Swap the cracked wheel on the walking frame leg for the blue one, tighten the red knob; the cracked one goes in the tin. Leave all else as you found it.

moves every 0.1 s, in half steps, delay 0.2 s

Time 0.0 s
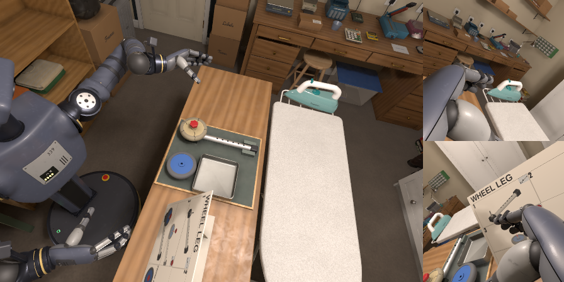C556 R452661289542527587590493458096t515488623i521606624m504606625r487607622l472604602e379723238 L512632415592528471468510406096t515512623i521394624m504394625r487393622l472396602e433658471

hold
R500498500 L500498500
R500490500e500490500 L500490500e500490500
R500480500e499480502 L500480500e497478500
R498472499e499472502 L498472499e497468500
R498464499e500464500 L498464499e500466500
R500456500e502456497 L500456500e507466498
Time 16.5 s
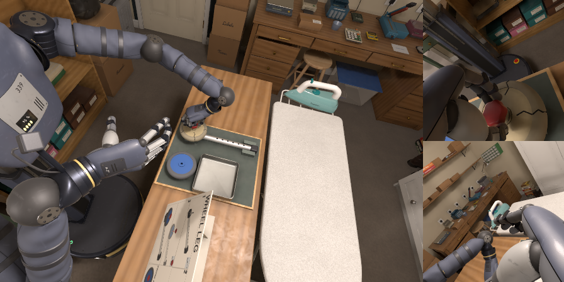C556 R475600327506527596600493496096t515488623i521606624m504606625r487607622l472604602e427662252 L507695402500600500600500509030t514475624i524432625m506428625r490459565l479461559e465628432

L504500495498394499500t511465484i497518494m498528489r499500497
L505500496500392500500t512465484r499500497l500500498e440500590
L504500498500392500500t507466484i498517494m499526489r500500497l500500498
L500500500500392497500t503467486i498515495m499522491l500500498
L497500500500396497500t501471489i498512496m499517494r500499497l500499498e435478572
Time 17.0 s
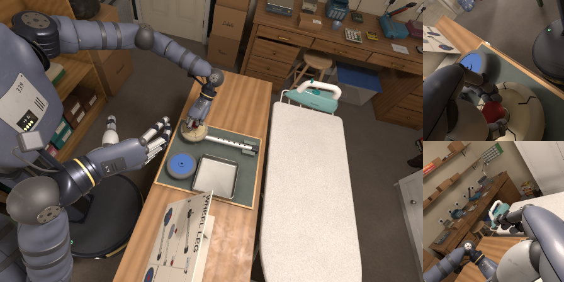C556 R475600327506527596600493496096t515488623i521606624m504606625r487607622l472604602e428662252 L507695403500600501545500589025t517472624i523435625m507429625r490460561l479460555e453630454

L497500500498410499500t499474491i498511497m500515495l500499498
L499500502500426500500t500477492i498509497m499515495
L498500503502432501500t500479493i499508498r500499499l500499499
L498502503500434500500t500480494i499507498m500515495
L496502502501438498500t500480493i499508498r500499499
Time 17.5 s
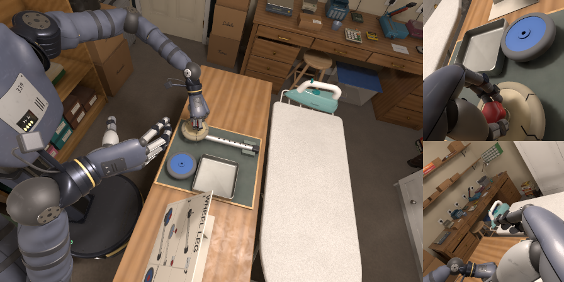C556 R475600327506527596600493496096t515488623i521606624m504606625r487607622l472604602e428662252 L507695402500600500458500591026t517472624i524435625m506429625r490459557l478459552e438625470

L495502504503438500500t500478492m500516494r499499499
L496504502502436501500t501477492i498509497m500517494
L498504503502430501500t502474490i498511497m499519493
L498504503504424501500t502472489i498512496
L496504502504414501500m499520492
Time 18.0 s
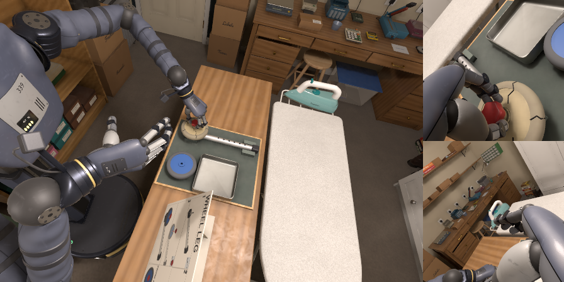C556 R475600327506527596600494496096t515488623i521606624m504606625r487607622l472604602e428662252 L507695402500600499413501550026t516472624i524435625m506428625r490457556l478458551e435625473

L498504503502402501500
L498504503503396500500
L498504503504394501500
L498502503503392502500e555540418
L498502503503392502500t500474490m501520492
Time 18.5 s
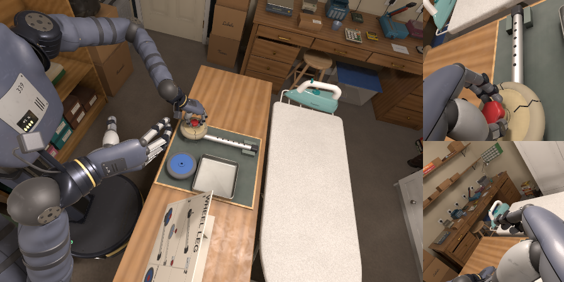C556 R475600327506527596600494496096t515488623i521606624m504606625r487607622l472604602e428662252 L507695402500600498403500476025t516471623i524435625m505428625r489457556l478458551e442635463

L498502503504394501500
L496502499503398502500e550492425
L496502499503398502500t498481494i499507498m500516494r500499499e562438439
L499500502502396501500t499480493e556428447
L500498500500418500500t499481494i498505499m499515495e534456460
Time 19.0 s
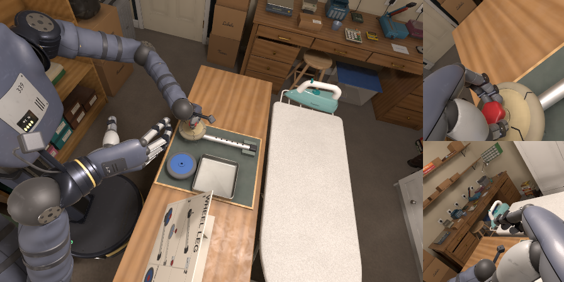C556 R475600327506527596600494496096t515488623i521606624m504606625r487607622l472604602e428662252 L507695402500600499479499402025t517472624i524436624m506429625r489457556l478458551e455642442

L500498497500460500500t500479493i498506498
Lt501480494i499505499
Lt501477492i499507498m500517494
Lt502472490i499509497m500519493
L498500499498502499500t500486496i499504499m500510497
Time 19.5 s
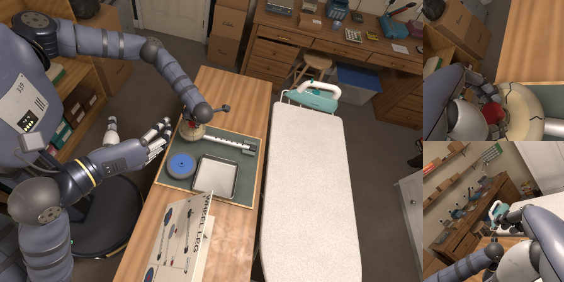C556 R475600327506527596600494496096t515488623i521606624m504606625r487607622l472604602e428662252 L507695402500600501536501407026t515473624i524436624m505429625r490457556l478458551e463632434

L498500499498506499500t500501500i500499500m499500500e502490504
L500500500500528500500t500502500i500498500m500499500e503472512
L500500500500564500500t499503500i500497500m500497500
L500500500500588500500t499503500i500497500m500497500
L500500500500596500500t499507500i500492500m500494500r500501502l500501501e482472551
